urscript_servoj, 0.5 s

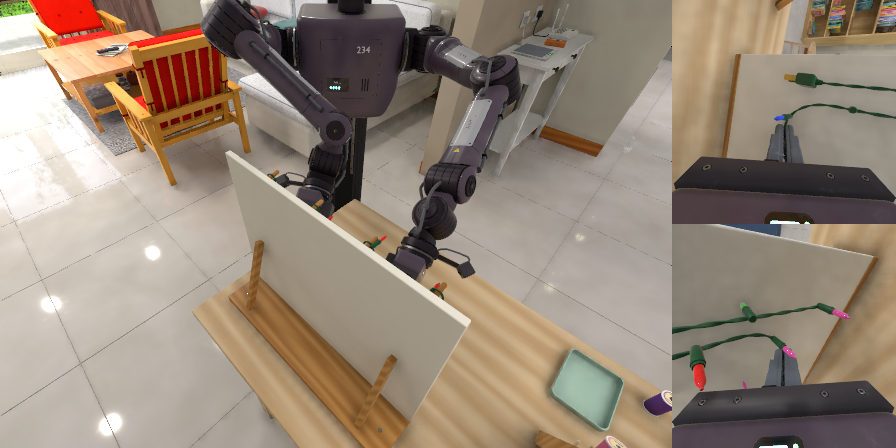R joints 117 8 -132 97 -65 -35 107, 644 -116 174, 82 -27 -51, -49 15 -86, 1. L joints 97 20 -121 59 -9 2 22, 805 48 173, 73 -46 -51, 43 -27 86, 2. Torso joints 669. Base. Camera 1092 -41 702, -71 1 -71, 0 100 1
servoj([2.0449, 0.1346, -2.3058, 1.6922, -1.1402, -0.6085, 1.8679]) # right
rq_move(252) # right
servoj([1.6926, 0.3452, -2.1156, 1.0367, -0.1652, 0.0391, 0.3857]) # left
rq_move(251) # left
set_torso([0.669])
set_base([0.000, 0.000, 0.0000])

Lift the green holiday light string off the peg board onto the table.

servoj([2.1037, 0.1624, -2.1947, 1.7400, -1.2593, -0.5637, 1.8760]) # right
rq_move(255) # right
servoj([1.7957, 0.4324, -2.0920, 1.1705, -0.2373, 0.0292, 0.3929]) # left
rq_move(255) # left
set_base([0.000, 0.000, 0.0001])
